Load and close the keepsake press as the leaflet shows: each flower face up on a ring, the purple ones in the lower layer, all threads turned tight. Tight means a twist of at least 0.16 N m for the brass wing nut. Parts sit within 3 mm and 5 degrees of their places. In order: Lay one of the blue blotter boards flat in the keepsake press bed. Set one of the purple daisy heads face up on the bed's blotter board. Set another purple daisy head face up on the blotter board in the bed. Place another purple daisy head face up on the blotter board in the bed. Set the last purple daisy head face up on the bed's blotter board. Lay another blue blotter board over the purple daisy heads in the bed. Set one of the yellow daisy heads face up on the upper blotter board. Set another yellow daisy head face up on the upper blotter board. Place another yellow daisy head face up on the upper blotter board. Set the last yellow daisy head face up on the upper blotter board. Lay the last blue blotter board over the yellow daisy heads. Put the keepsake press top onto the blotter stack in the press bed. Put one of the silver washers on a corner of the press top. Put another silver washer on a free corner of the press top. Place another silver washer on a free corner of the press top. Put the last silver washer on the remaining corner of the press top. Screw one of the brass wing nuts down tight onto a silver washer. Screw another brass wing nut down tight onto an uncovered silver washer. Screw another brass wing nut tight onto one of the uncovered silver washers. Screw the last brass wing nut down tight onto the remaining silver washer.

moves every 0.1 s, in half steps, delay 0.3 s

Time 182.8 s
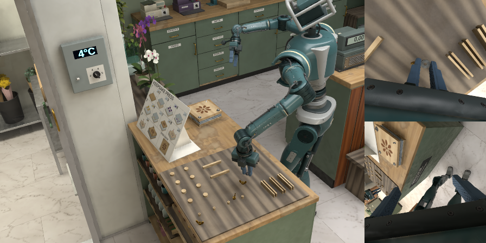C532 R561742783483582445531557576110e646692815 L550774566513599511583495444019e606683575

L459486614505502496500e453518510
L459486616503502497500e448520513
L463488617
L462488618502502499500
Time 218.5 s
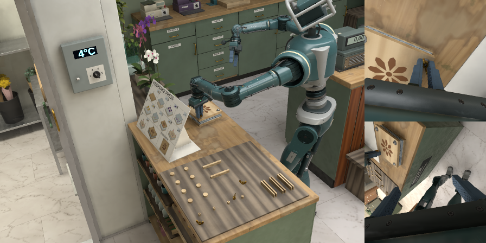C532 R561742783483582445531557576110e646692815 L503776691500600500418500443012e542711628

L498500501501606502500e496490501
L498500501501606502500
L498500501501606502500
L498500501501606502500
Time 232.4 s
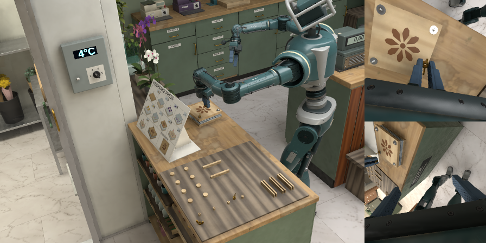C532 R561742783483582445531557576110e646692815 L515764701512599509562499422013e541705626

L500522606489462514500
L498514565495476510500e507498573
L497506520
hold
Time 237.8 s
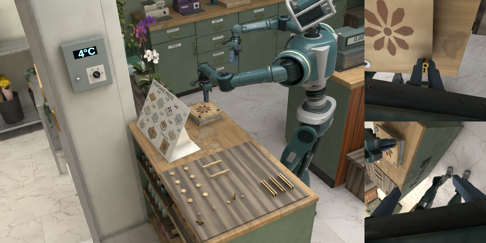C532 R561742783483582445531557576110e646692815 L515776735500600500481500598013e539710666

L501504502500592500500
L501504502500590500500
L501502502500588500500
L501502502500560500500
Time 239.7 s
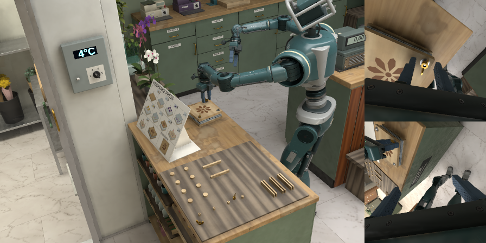C532 R561742783483582445531557576110e646692815 L515776735500600500569500573043e540711666

L500500500500390500500
L500500500500390500500
L500500500500392500500
L500500500500392500500e501502502
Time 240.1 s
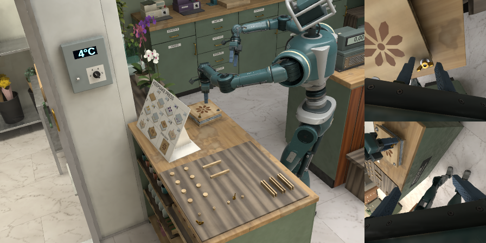C532 R561742783483582445531557576110e646692815 L515776735499600500498500600043e540712666

L500500500500392500500
L500498500500392500500
L500500500500394500500
L500500500500392500500
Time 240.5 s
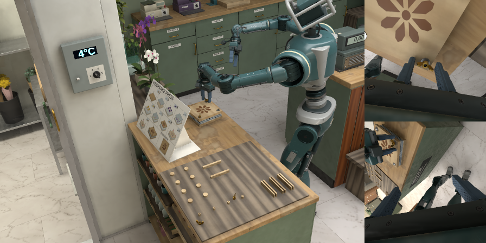C532 R561742783483582445531557576110e646692815 L515776735499600499424500565043e540713666

L502500499500390500500e502506499
L500500500500392500500
L500500500500392500500
L502500499500392500500
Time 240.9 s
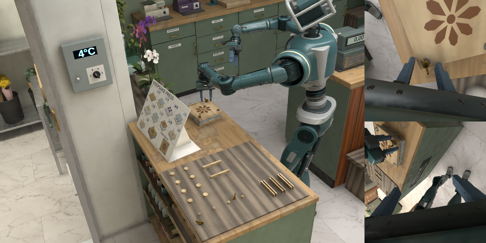C532 R561742783483582445531557576110e646692815 L515776735500600499401500488043e541715666

L500500500500392500500e502506499
L501500502500392500500
L501498502500394500500
L500500500500392500500
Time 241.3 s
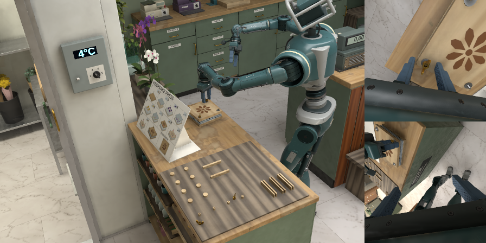C532 R561742783483582445531557576110e646692815 L515776735500600499442499418043e542717666

L500500500500392500500e504508499
L500500500500392500500
L500500500500392500500
L502502499500390500500
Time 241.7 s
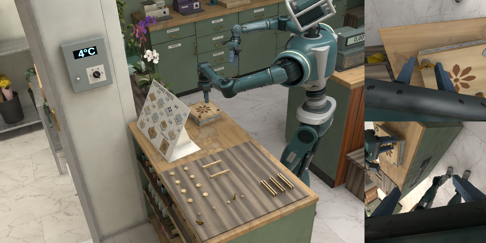C532 R561742783483582445531557576110e646692815 L515776735501600499522499402043e542720667

L500500500500392500500e503508497
L500500500500392500500
L500500500498400501460
L502500501500444500460
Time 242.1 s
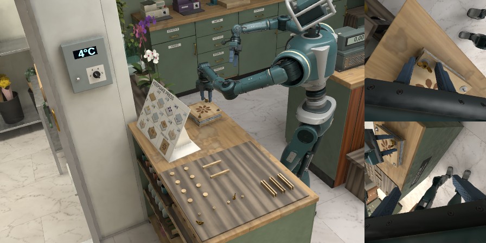C532 R561742783483582445531557576110e646692815 L515776735501600500587499450043e543722667

L500500500500494500460
L499500498500526500466
L500500500500544500500
L502500501500560500500
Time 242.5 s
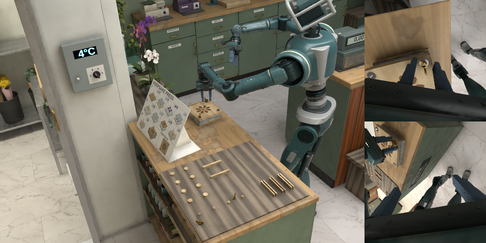C532 R561742783483582445531557576110e646692815 L515775735500600500600500503029e544724667

L501500502500574500500
L501500502500590500500e493484498
L500500500500602500500
L500500500500604500500
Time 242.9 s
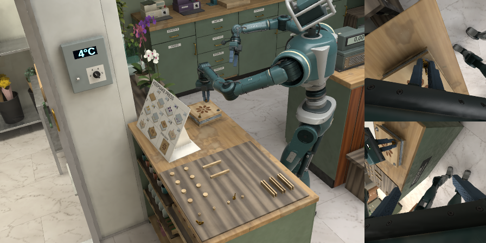C532 R561742783483582445531557576110e646692815 L515776735500600500594500466012e544723667

L500500500500604500500
L500500500500604500500
L498500501500606500500e494484502
L498498501500606500500
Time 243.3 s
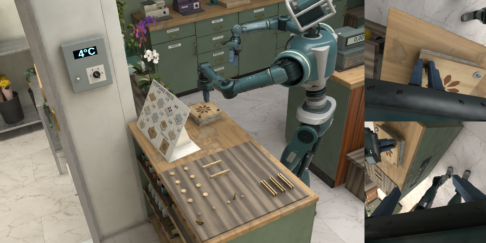C532 R561742783483582445531557576110e646692815 L515776735500600499544499410012e543721666

L498498501500606500500
L499498502500604500500
L499498502500606500500
L499498502500606500500e496486499
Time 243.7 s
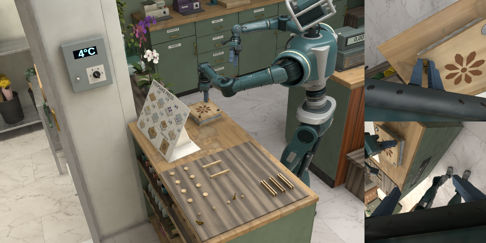C532 R561742783483582445531557576110e646692815 L515776735500600499465499406012e542718666

L499498502500606500500
L499498502500606500500
L499498502500606500500
L499498502500606500500e498488499
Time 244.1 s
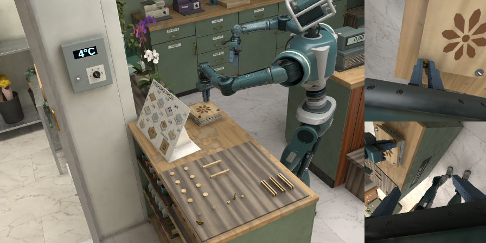C532 R561742783483582445531557576110e646692815 L515776735500600499408499461012e541716666

L499498502500604500500
L499498502500606500500
L499498502502606499500
L499498502502606499500e497488497
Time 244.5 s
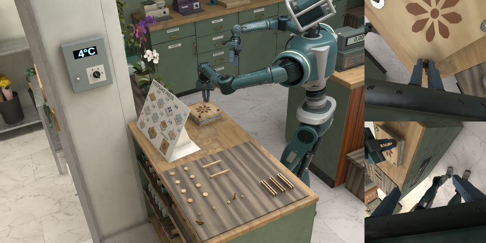C532 R561742783483582445531557576110e646692815 L515776735499600499408500539012e540714666

L501498502500606500500
L501498502500606500500
L501498502500604500500
L500498500500604500500
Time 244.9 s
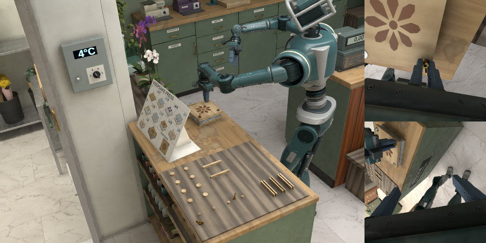C532 R561742783483582445531557576110e646692815 L515776735500600500466500594012e540713666

L500498500500606500500e498490499
L500498500500606500500
L500498500500598500500
L500498500500560500500
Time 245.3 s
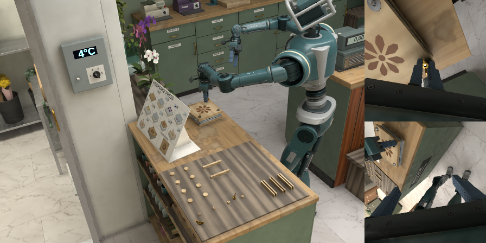C532 R561742783483582445531557576110e646692815 L515776735500600500544500590012e540712665

L500498500500520500500
hold
hold
hold
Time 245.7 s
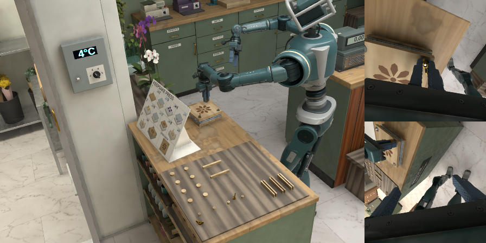C532 R561742783483582445531557576110e646692815 L515776735500600500586500552012e540711666

hold
L500496500
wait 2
L500496500500490500531
L500496500500476500500
L499500498500452500500
L499502498500430500500e499500498
L500502500500412500500
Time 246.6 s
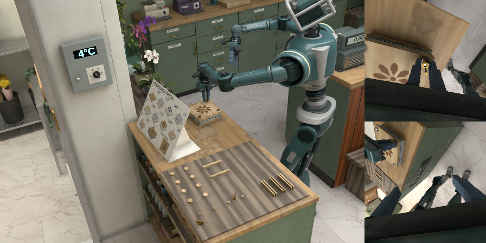C532 R561742783483582445531557576110e646692815 L515775735500600500583500556021e539711666

L500500500500398500500
L502502499500392500500
L502500499500392500500e501504502
L500500500500392500500
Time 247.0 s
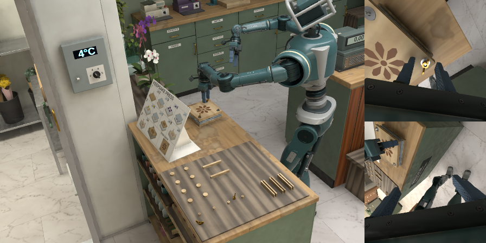C532 R561742783483582445531557576110e646692815 L515775735500600500538500593043e540711665

L500500500500392500500
L500500500500392500500
L500500500500390500500e501502502
L500500500500392500500
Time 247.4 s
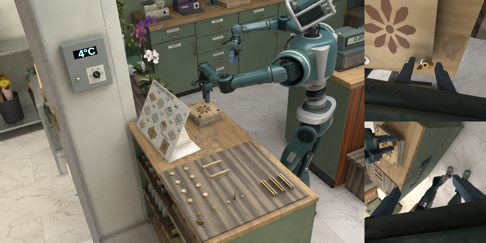C532 R561742783483582445531557576110e646692815 L515775735499600500457500590043e540712665

L500500500500392500500
L500500500500390500500
L500500500500392500500
L502500499500392500500e501502502
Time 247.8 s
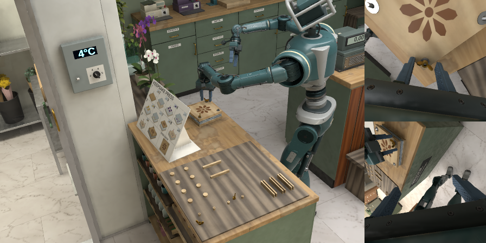C532 R561742783483582445531557576110e646692815 L515775735499600499404499529043e540714666

L502500499500392500500
L500500500502392499500
L500502500502390499500
L500500500500392500500
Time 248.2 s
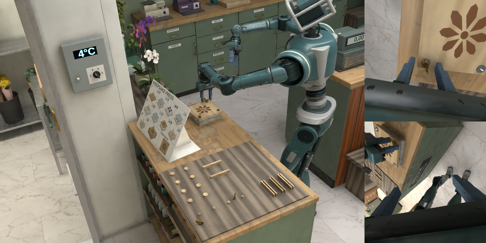C532 R561742783483582445531557576110e646692815 L515775735500600499414499449043e541716666

L501500502500392500500
L501500502500392500500e502506501
L502502499500392500500
L500500500500392500500
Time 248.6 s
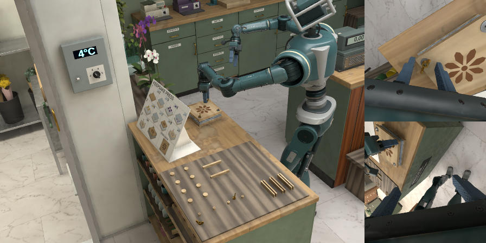C532 R561742783483582445531557576110e646692815 L515775735500600499481499402043e542718666

L500500500500392500500
L500500500500392500500e504508499
L500500500500392500500
L500500500500390500500
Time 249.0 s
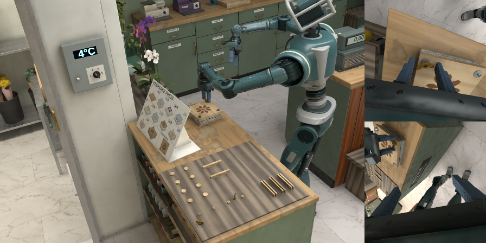C532 R561742783483582445531557576110e646692815 L515775735500600499560499420043e543720666

L500500500500400500460
L501500502500446500460
L500500500500494500460
L500500500500526500500
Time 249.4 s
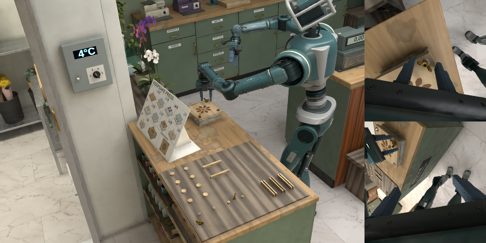C532 R561742783483582445531557576110e646692815 L515775735500600500600499490043e544723667

L502502499500544500500
L500500500500560500500e495488497
L498500501500574500500
L498500499500590500500
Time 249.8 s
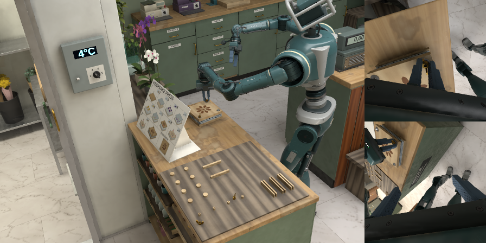C532 R561742783483582445531557576110e646692815 L515775735501600500600499491013e544724667

L498500499500600500500
L498500499500604500500e493484498
L498500499500606500500
L496500499500606500500
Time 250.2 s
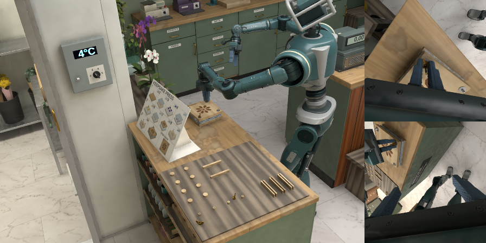C532 R562742783483582445531557576110e646692815 L515775735501600499576499435012e543722667

L496500501500606500500
L496500501500606500500
L496500501502606499500e495486497
L496500501502606499500
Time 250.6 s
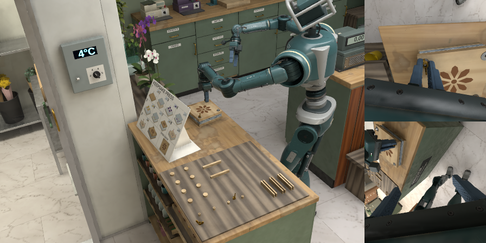C532 R562742783483582445531557576110e646692815 L515776735501600499506499400012e542719666

L496500501501606502500
L496500501501606502500
L498500501500608500500e496488499
L498500501500608500500
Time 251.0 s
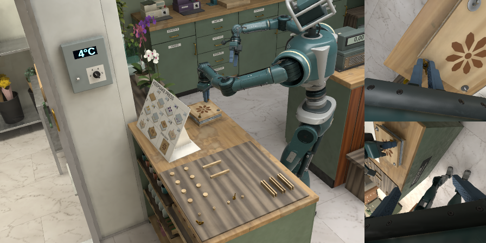C532 R562742783483582445531557576110e646692815 L515776735501600499432499427012e541717666

L499500502500606500500
L499500502502606499500
L499500502502604499500e497488497
L499500502500606500500
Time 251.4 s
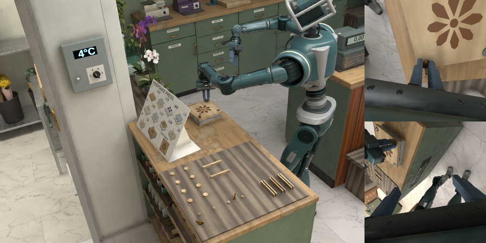C532 R561742783483582445531557576110e646692815 L515776735500600499400500500012e541715666

L499500502500608500500
L501500502500606500500
L500500500500606500500
L500500500502606499500e496488495
